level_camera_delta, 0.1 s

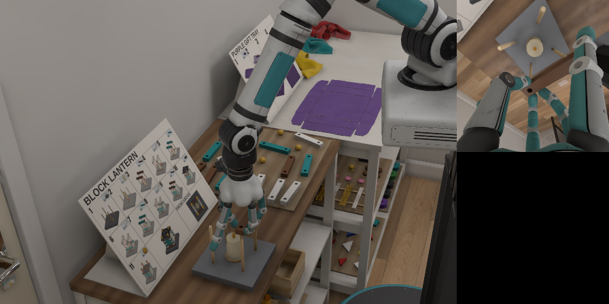R -10 903 1089, 0 100 0, 91 0 -41, 21, tips 0 -19 147, 101 -33 139, 11 15 146, -11 15 146, -98 -32 141. Base. Camera 1074, -3 54 84, 100 5 0

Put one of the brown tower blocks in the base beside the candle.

R499510501500501500485t500506497i501500499m499495498r501496498l496499497 B500500500
